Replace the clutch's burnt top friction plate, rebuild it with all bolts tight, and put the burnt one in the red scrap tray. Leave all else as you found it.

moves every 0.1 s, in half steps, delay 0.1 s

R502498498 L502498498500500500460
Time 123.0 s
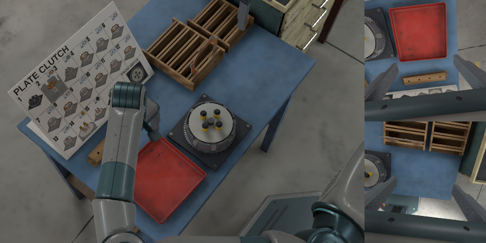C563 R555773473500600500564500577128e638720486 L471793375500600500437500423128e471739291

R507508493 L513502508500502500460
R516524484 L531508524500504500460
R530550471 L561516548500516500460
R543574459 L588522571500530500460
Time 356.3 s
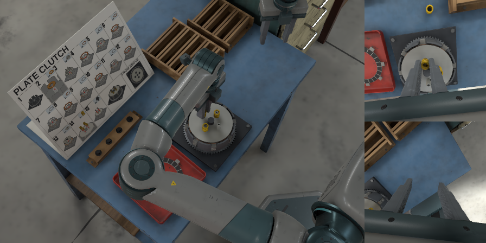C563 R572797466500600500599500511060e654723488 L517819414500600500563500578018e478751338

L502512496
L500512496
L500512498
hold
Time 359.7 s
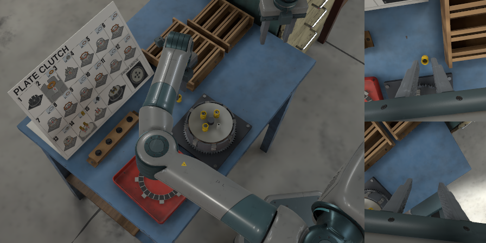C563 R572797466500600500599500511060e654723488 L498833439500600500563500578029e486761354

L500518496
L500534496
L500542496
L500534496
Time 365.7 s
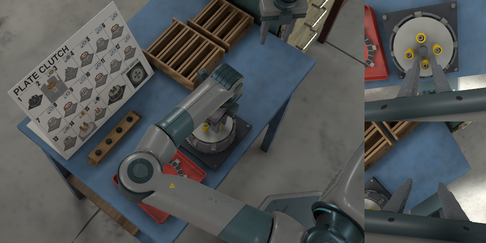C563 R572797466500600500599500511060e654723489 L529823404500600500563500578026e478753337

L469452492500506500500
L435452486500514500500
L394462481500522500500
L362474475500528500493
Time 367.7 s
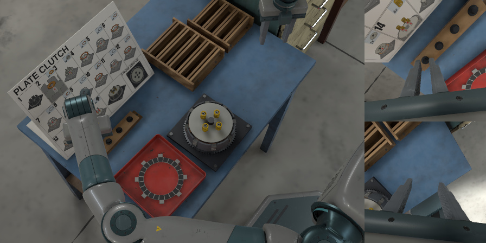C563 R572797466500600500599500511060e654723488 L435833388500600500598500521019e470762310

hold
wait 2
L502502500
L502508500
L502518500
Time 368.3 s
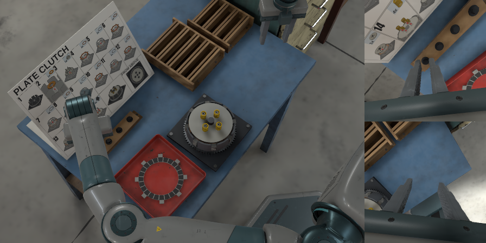C563 R572797466500600500599500511060e654723488 L435833388500600500598500521019e470763310

L502522498
L502518498
hold
hold
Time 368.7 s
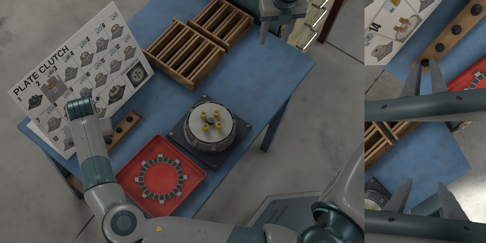C563 R572797466500600500599500511060e654723488 L435837388500600500598500521019e470764311

hold
L500498498500500500481
hold
hold
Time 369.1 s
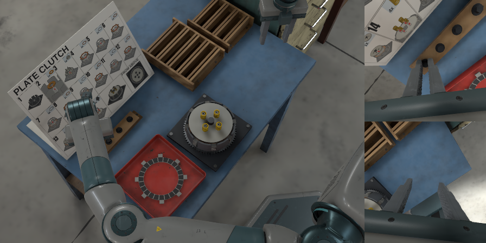C563 R572797466500600500599500511060e654723488 L435837388500600500598500521011e470765311

hold
L502496498
L502480498
L502460498502498500500
L512434501502492500500
L526414505500482500500
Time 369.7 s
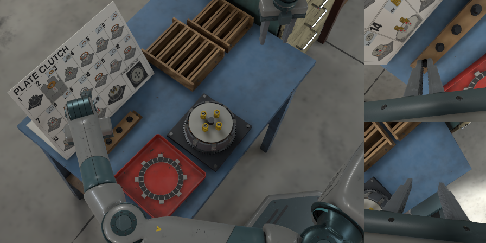C563 R572797466500600500599500511060e654723488 L435835388500600500598500521011e470763310

L558402517500462500500
L590400525500440498500e503446510
L617414534500420498500
L631428536498410498500
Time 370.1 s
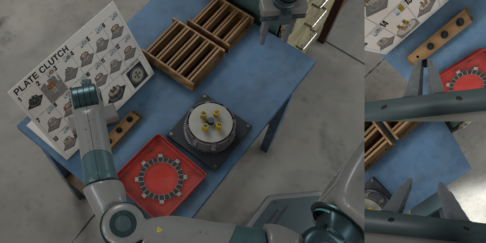C563 R572797466500600500599500511060e654723488 L443820391499600501592500540011e470756309

L636448539498404498500
L638460539498404498500
L638470539500402498500e511466540
L642478540500402498500e520432549
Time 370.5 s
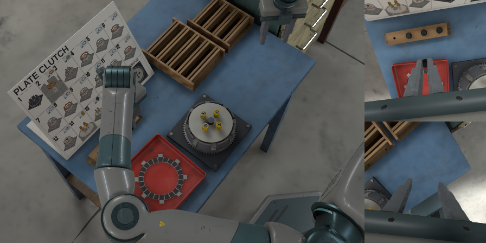C563 R572797466500600500599500511060e654723488 L465810398499600500558500581011e471749313

L644484542500400498500e532400554
L646490542500398498500e545378564
L646498542500398498500e550394573
L644508540500398498500e549424579
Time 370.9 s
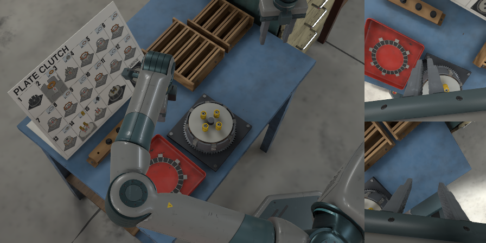C563 R572797466500600500599500511060e654723488 L489807405499600500503500600011e476734321

L635522537500404498500
L611534530500420498500
L580538522500442498500
L545530512500468500500
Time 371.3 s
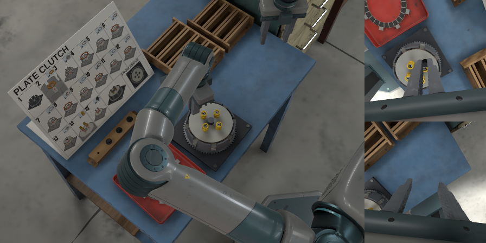C563 R572797466500600500599500511060e654723488 L512810412499600500449500586011e483724334

L520516502502486500500
L506506499
hold
hold
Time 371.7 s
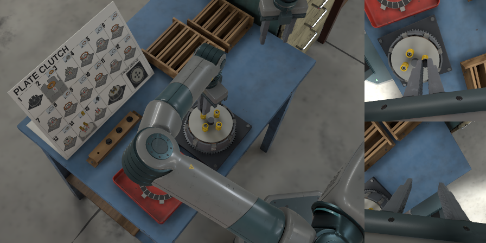C563 R572797466500600500599500511060e654722488 L517814414499600500438500578011e485724338

hold
hold
L499502496
L499504496
L499508496
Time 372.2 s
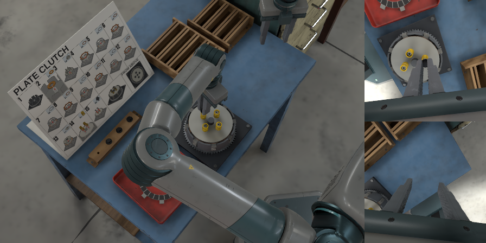C563 R572797466500600500599500511060e654723488 L517814414500600500438500578011e485724338

L500510496
L500510498
L500510498
L500510498
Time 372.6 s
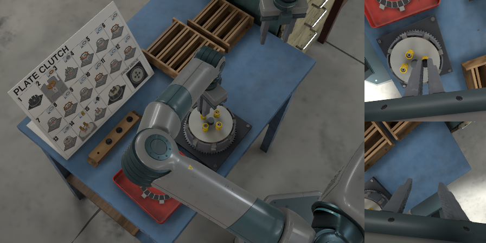C563 R572797466500600500599500511060e654723488 L517816414500600500438500578011e485725338

L500512498
L500512496
L500510498
L500498498
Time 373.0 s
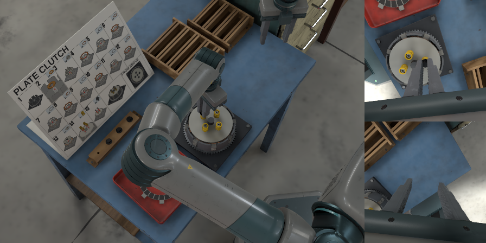C563 R572797466500600500599500511060e654722489 L517818414500600500438500578011e484726339

hold
hold
hold
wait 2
L500498498500520500505
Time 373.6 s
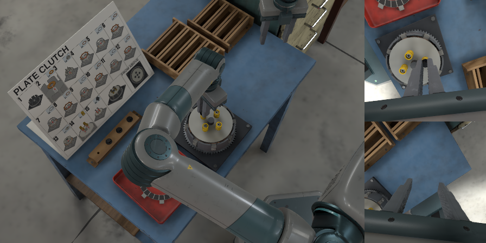C563 R572797466500600500599500511060e654723488 L517818414500600500438500578011e484726339

L500500498500542500500
L500500498500578500500
L500500498500604500500
L500500498500622500500
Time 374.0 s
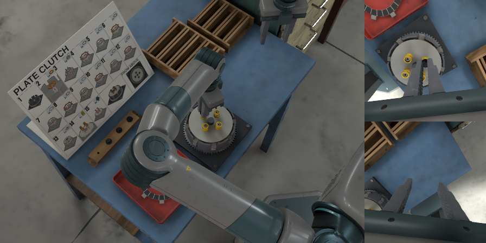C563 R572797466500600500599500511060e654723489 L517818414500600500463500593011e484728339

L500500498500630500500
L500500498500632500500e490528499
L500500498500632498500
L500500498500632498500
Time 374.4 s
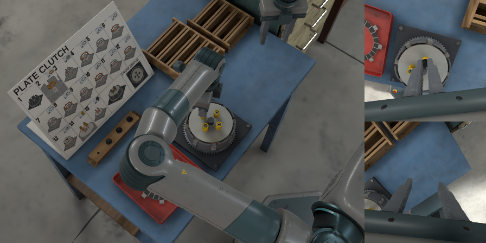C563 R572797466500600500599500511060e654722489 L517818414500600500537500593011e482733338

L500500498500632500500
L500500498500632500500
L500500498500632500500e494522499
L500500498500630500500
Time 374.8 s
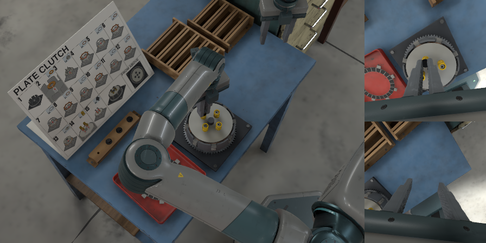C563 R572797466500600500599500511060e654722489 L517818414500600500592500540011e481737338

L500500496500630500500
L500500496500632500500
L500500496500632498500
L500500496500632498500e496520500
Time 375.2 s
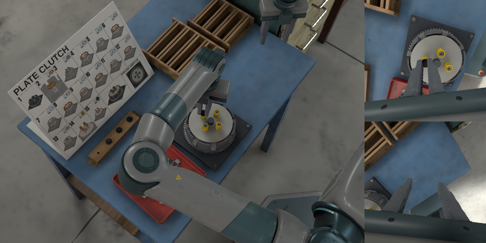C563 R572797466500600500599500511060e654722489 L517818414500600500594500465011e480740338

L500500498500632500500
L500500498500632500500
L500500498500632500500
L500500498500632500500
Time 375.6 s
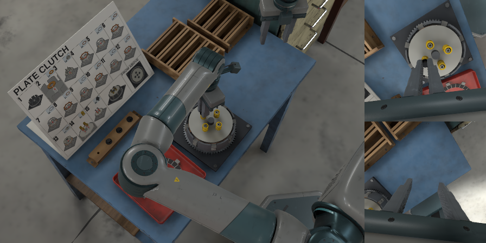C563 R572797466500600500599500511060e654723488 L517818414500600500542500409011e479743338

L500500498500632500500e498516502
L500500498500632500500
L500500498500632500500
L500500498500632500500
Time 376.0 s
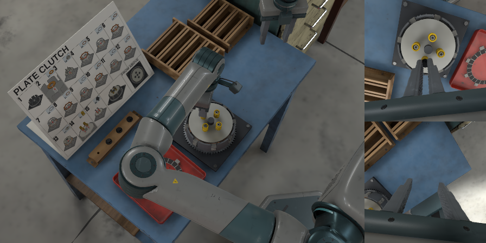C563 R572797466500600500599500511060e654722488 L517818414500600500466500406011e479746338

L500500498500632500500e500516504
L500500498500632500500
L500500498500632500500
L500500498500632500500e500510502
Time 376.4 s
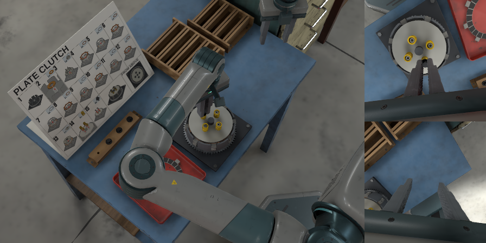C563 R572797466500600500599500511060e654722488 L517818414500600500409500457011e478749338

L500500498500624500500
L500500498500588500500
L500500498500546500500
hold
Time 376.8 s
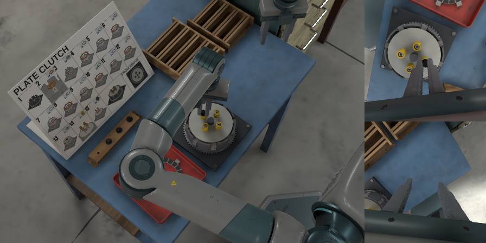C563 R572797466500600500599500511060e654723488 L517818414500600499402500521011e478750338

hold
hold
L500498498500486500510
L500498498500468500507
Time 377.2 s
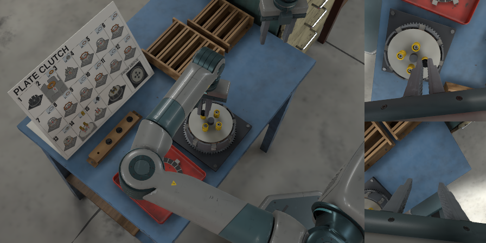C563 R572797466500600500599500511060e654723488 L517818414500600499403500524014e478750338

L500498498502430500500
L500496498502394500500
L500496496500370500500e502486500
L500498496500362500500
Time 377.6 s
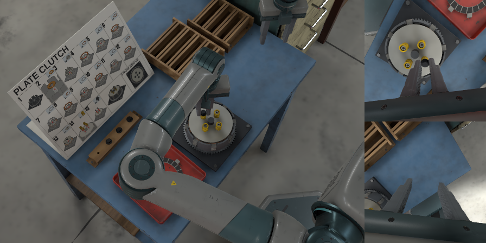C563 R572797466500600500599500511060e654723488 L517818414500600500402500481018e478750338

L500498498500360500500
L502500498500360500500
L500498498500358500500
L500498496500358500500e502486500
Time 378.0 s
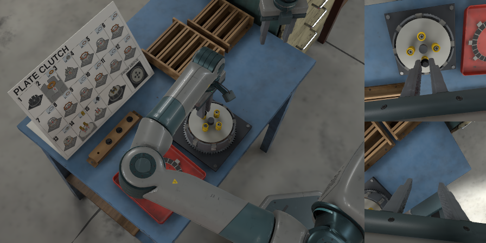C563 R572797466500600500599500511060e654723488 L517818414500600499447500415018e479747338

L500498498500358500500
L500498498502360500500
L500498498502360500500
L500498496502360500500e504482500
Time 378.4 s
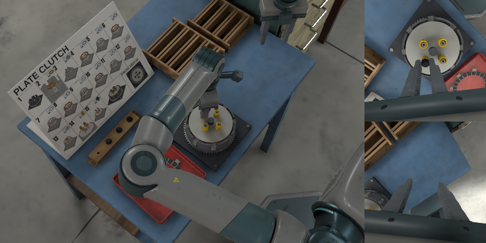C563 R572797466500600500599500511060e654722489 L517818414500600500528500404018e479745338

L500498498500360500500
L500498498500360500500
L502498498500360500500
L500498498502358500500e504478499
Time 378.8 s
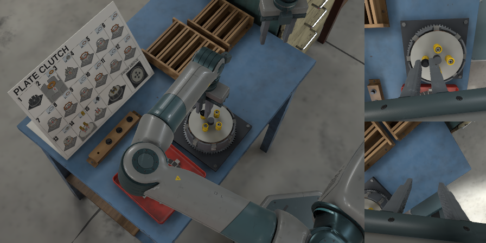C563 R572797466500600500599500511060e654723488 L517818414500600500590500455018e480741338

L500498496500358500500
L500498496500360500500
L500498496500360500500
L500498498500360500500
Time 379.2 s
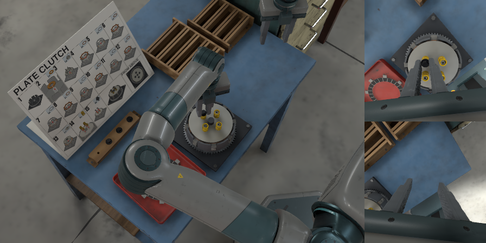C563 R572797466500600500599500511060e654723488 L517818414500600500593500536018e480738338

L500498498500360500500
L500498498500360500500e510472503
L500498498500358502500
L500498498500364502500
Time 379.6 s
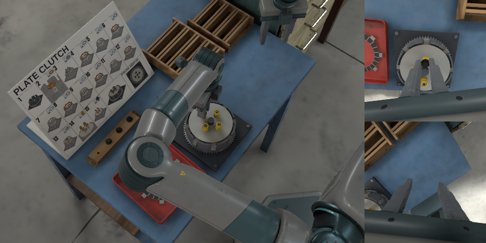C563 R572797466500600500599500511060e654723488 L517818414500600500536500593018e481734338

L500498496500392500500
L500498496500426500500
L500498496500460500500
L500498498500486500491
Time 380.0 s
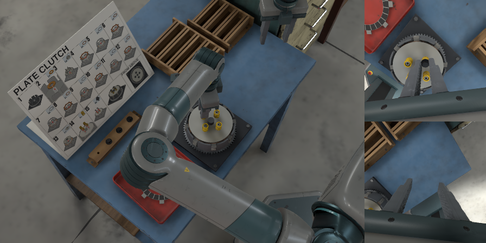C563 R572797466500600500599500511060e654723488 L517818414500600500476500597018e483730338

L500498498502510500500
L500498498502532500500
L500498498502566500497
L500498498500600500500
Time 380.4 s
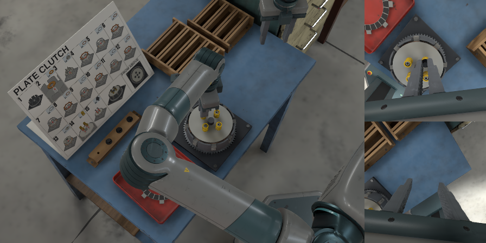C563 R572797466500600500599500511060e654723488 L517818414500600500479500598011e483730338

L500498498500622500497
L500498498500632500497
L500498498500632500497e492524499
L500498498500632500497
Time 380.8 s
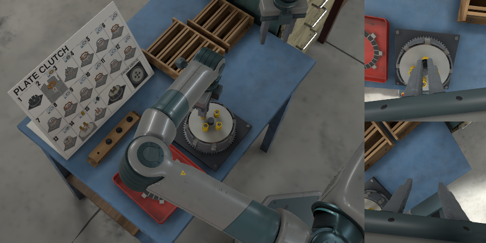C563 R572797466500600500599500511060e654723488 L517818414500600500551500586011e482734338

L500498498500632500500
L500498498500634498500
L500498498500634498500
L500498496500634498500e494520497
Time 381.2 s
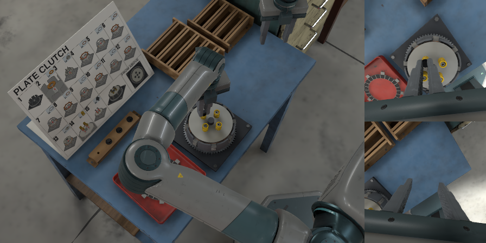C563 R572797466500600500599500511060e654722489 L517818414500600500597500525011e481738338

L500498496502632500500
L500498496502632500500
L500498498500632500500
L500498498500634500500
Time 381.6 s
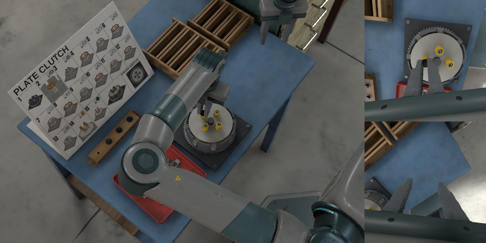C563 R572797466500600500599500511060e654723488 L517818414500600500586500450011e480741338

L500498498500634500500e498520504
L500498498500634500500
L500498498500634500500
L500498498500632500500
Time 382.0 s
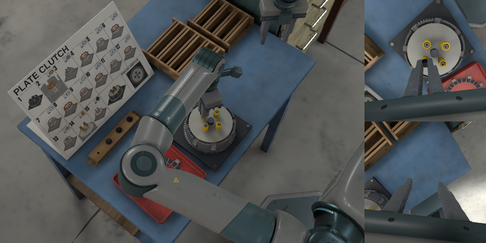C563 R572797466500600500599500511060e654722489 L517818414500600500525500403011e479744338

L500498498500632500500e500514504
L500498498500632500500
L500498498500634500500
L500498498500634500500
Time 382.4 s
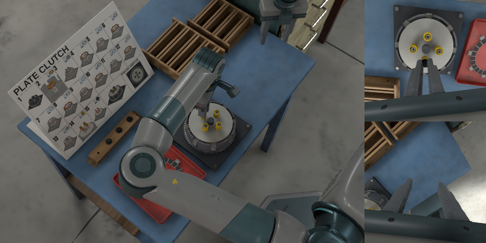C563 R572797466500600500599500511060e654722489 L517818414500600500449500414011e479747338

L500498498500634500500e500510502
L500498498500632500500
L500498498500632500500
L500498498500626500500
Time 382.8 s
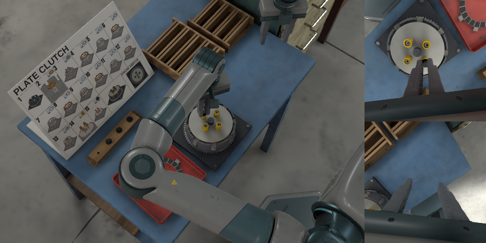C563 R572797466500600500599500511060e654723488 L517818414500600500403500475011e479749338

L500498498500590500500
L500498498500548500500
hold
hold
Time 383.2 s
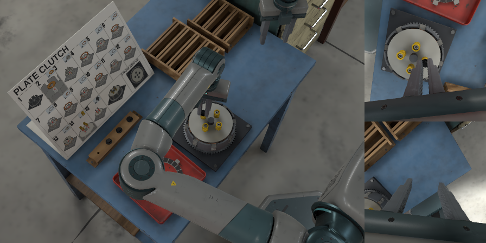C563 R572797466500600500599500511060e654723488 L517818414500600499403500524011e478751339

hold
L500498498502486500507
L500498498502466500500
L500498498500430500500
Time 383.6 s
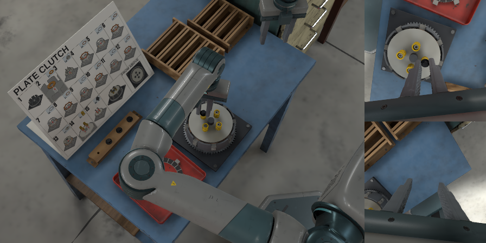C563 R572797466500600500599500511060e654723488 L517818414500600500402500521018e478751339

L500498496500396500500e502492502
L500498496500372500500
L500498496500362500500e502484500
L500498498500360500500
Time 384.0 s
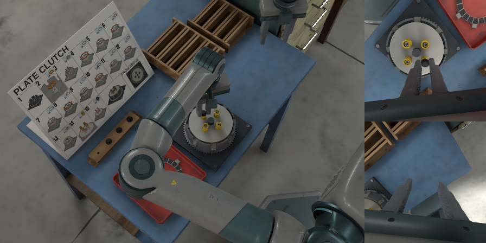C563 R572797466500600500599500511060e654722489 L517818414500600500408499462018e478749338

L500498498500358500500
L500498498502358500500
L500498498502358500500e502490500
L500498496502360500500
